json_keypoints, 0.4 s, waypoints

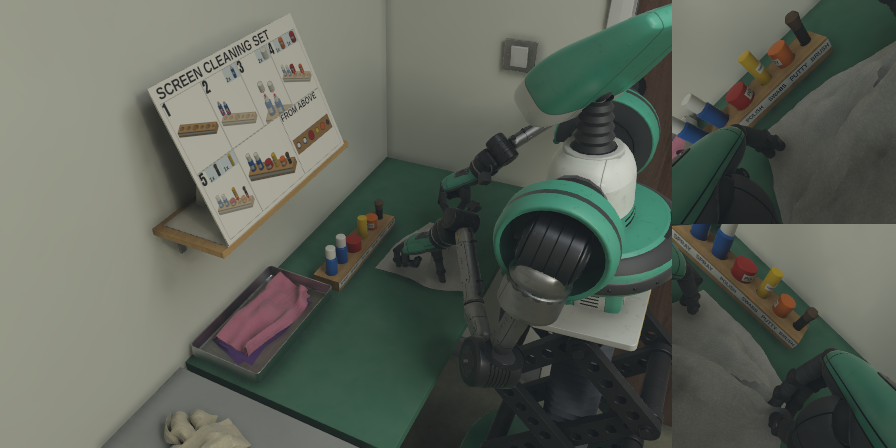R 363 -251 82, -1 0 -100, 99 13 -1, 0, tips 18 43 122, 25 55 125, 6 53 124, -10 43 56, -22 42 51. L 374 -65 28, 0 0 -100, -99 14 0, 96, tips 15 12 123, 24 -106 124, 7 -106 125, -10 -40 66, -21 -39 60. Base. Camera -90 1070 1029, 43 -70 -57, -87 -49 -5
{"right": {"points": [364.5, -251.3, 202.4, 353.5, -252.1, 82.5, 373.4, -249.6, 82.3], "thumb": [17.6, 42.6, 122.1], "index": [24.6, 54.6, 124.7], "middle": [6.0, 52.5, 123.7], "ring": [-10.1, 43.1, 55.9], "little": [-21.9, 41.9, 50.7]}, "left": {"points": [373.4, -65.2, 148.5, 316.5, -57.2, 28.2, 431.3, -73.7, 28.8], "thumb": [14.8, 11.9, 122.9], "index": [23.9, -105.7, 124.0], "middle": [6.7, -106.3, 124.8], "ring": [-9.8, -39.9, 65.7], "little": [-21.3, -39.0, 59.6]}, "base": [0.0, 0.0, 0.000]}

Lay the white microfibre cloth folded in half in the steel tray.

{"right": {"points": [365.8, -249.9, 208.6, 354.7, -250.7, 88.7, 374.7, -248.1, 88.6], "thumb": [17.3, 56.8, 116.0], "index": [22.0, 45.1, 120.8], "middle": [5.5, 46.3, 121.1], "ring": [-10.3, 43.3, 55.8], "little": [-21.5, 41.9, 50.7]}, "left": {"points": [373.3, -65.2, 148.5, 316.4, -57.2, 28.2, 431.2, -73.7, 28.8], "thumb": [14.8, 12.0, 122.9], "index": [23.9, -106.2, 123.8], "middle": [6.6, -106.5, 124.8], "ring": [-9.9, -40.0, 65.7], "little": [-20.8, -39.0, 59.2]}, "base": [-0.1, 0.0, 0.000]}
